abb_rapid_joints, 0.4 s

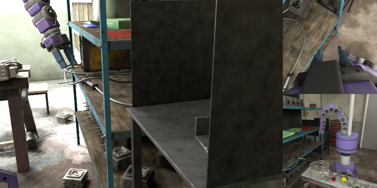R joints 5 12 -20 34 -16 -2 94, 482 -119 223, 30 -41 -86, -81 -58 0, 52. Torso joints 38. Base. Camera 177 -1401 470, 43 86 -28, 89 -45 -1
MoveAbsJ [5.2,12.2,-20.2,33.8,-15.6,-2.4,93.9], vmax, fine, tool0;
g_MoveTo 51.5;
Set_torso [38.3];
Set_base [0.0,0.0,0.0];

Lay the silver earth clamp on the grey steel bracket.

MoveAbsJ [4.3,12.2,-20.4,33.8,-15.1,-2.2,94.3], vmax, fine, tool0;
Set_base [6.1,27.9,0.4];
